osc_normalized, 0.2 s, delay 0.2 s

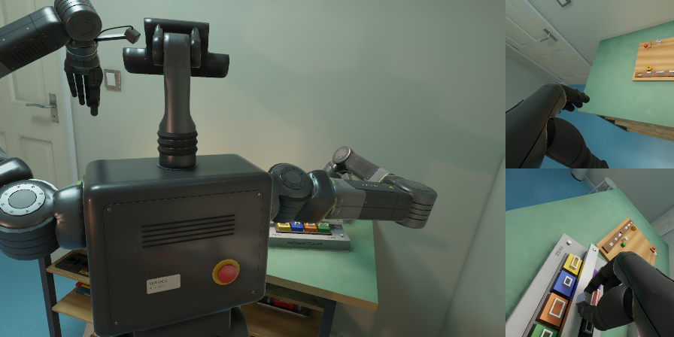R 323 -487 93, 3 5 -100, 41 91 5, 3, tips 15 34 124, 16 60 125, 6 45 62, -10 43 56, -22 42 51. L 385 124 428, 0 0 -100, -100 0 0, 96, tips 15 12 123, 21 -106 124, 4 -106 125, -13 -107 122, -28 -104 102. Base. Camera -516 114 598, 85 -40 -34, -40 -91 9

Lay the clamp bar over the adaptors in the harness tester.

[0.004, 0.000, -0.025, 0.000, 0.000, 0.000, 1.00, 0.000, 0.000, 0.000, 0.000, 0.000, 0.000, 0.000, 0.000, 0.000, 0.000, 0.000, 0.000, 0.000, 0.000, 0.000, -0.002, -0.001, 0.001, 0.000, 0.000, 0.000, -1.00, 0.000, 0.000, 0.000, 0.000, 0.000, 0.000, 0.000, 0.000, 0.000, 0.000, 0.000, 0.000, 0.000, 0.000, 0.000, 0.000, 0.000, 0.000]
